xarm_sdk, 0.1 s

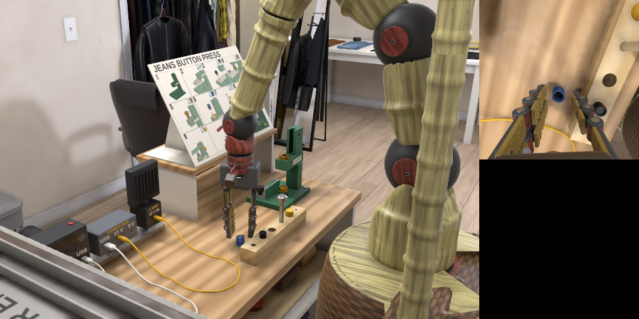R 464 -54 50, -1 0 -100, -93 -36 0, 38. Base. Camera -166 879 668, 52 -77 -36, -83 -56 0
arm.set_servo_cartesian([464.0, -54.2, 49.6, 179.7, 0.1, -69.2])
arm.set_gripper_position(248)
base.move(0.0, 0.0, 0.0)

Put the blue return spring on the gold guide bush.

arm.set_servo_cartesian([463.7, -53.6, 35.0, 179.9, 0.0, -69.2])
